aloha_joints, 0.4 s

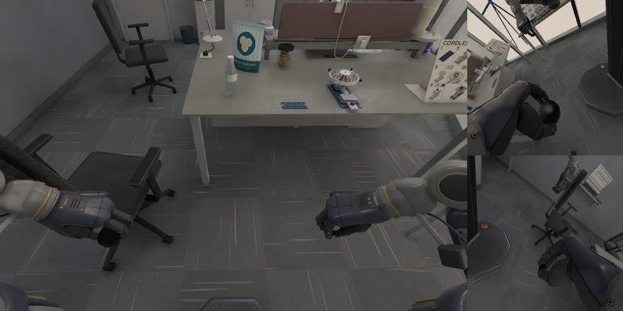R joints 90 50 -71 124 95 -103 -48, 289 -229 154, 0 0 -100, 17 99 0, 4, tips 15 35 125, 23 54 126, 6 54 125, -10 43 56, -22 42 51. L joints 102 83 -90 117 118 -78 -68, 288 288 153, 1 0 -100, -18 98 0, 49, tips 15 -14 124, 24 -79 125, 6 -79 125, -10 -43 56, -22 -41 51. Torso joints 509. Base. Head 0 48. Camera 108 1 619, 67 0 -74, 0 -100 0
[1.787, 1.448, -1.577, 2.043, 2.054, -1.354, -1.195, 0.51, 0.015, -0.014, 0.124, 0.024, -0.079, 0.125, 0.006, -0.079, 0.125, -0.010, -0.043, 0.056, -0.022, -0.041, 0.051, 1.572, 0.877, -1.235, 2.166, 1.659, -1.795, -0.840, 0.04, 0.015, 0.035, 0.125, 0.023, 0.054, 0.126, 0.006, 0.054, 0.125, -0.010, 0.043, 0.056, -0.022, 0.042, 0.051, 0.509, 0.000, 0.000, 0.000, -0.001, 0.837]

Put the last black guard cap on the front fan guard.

[1.785, 1.449, -1.577, 2.043, 2.054, -1.353, -1.192, 0.36, 0.016, -0.029, 0.122, 0.022, -0.071, 0.124, 0.006, -0.072, 0.123, -0.010, -0.043, 0.056, -0.021, -0.041, 0.052, 1.572, 0.877, -1.235, 2.163, 1.659, -1.795, -0.842, 0.00, 0.016, 0.043, 0.123, 0.022, 0.049, 0.124, 0.006, 0.052, 0.124, -0.010, 0.043, 0.056, -0.021, 0.042, 0.051, 0.509, 0.062, -0.052, 0.001, -0.003, 0.836]
